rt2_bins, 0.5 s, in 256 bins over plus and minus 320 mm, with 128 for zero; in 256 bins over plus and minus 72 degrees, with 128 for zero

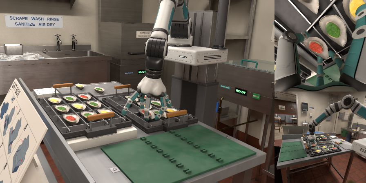R 576 359 34, 1 -10 -100, 23 97 -9, 64, tips 0 -60 147, 111 -36 129, 19 26 147, -17 23 148, -90 -29 145. Base. Camera 1187 1079 377, -59 -77 -26, -80 60 3

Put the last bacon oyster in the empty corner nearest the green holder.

0 128 128 126 128 128 128 139 128 120 128 128 128 128 132 131 129 124 131 129 128 128 128 128 128 128
